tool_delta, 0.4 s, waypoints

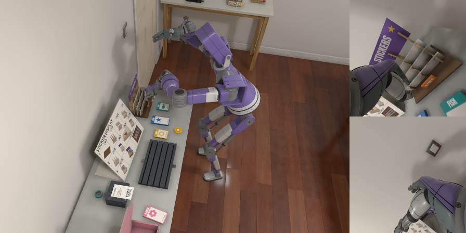R -26 1144 1641, -47 -6 -88, -85 29 44, 96, tips 15 -12 123, 21 106 124, 4 106 125, -13 107 122. L -101 1570 1507, -8 90 -42, 99 3 -13, 8, tips 15 -31 124, 15 -63 126, 6 -44 74, -10 -40 66. Base. Camera 1675, 4 76 65, 100 -5 0

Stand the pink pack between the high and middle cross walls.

R500500500 L500500500500500500501t500500500i500500500m500500500r500500500 B495554515
